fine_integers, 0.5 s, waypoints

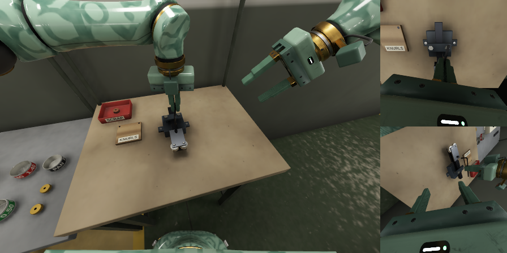R 474 -170 201, 0 64 -77, 0 77 64, 70. L 494 48 123, 0 0 -100, 3 -100 0, 4. Base. Camera 186 0 390, 65 0 -76, 0 -100 0
47389,-16990,20086,91,29525,10692,7035,49364,4796,12266,-31398,-404,11,382,0,0,0

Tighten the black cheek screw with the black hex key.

47391,-16974,20082,94,29526,10690,7036,48541,4918,11010,-31282,-1257,29,0,-1,4,-3
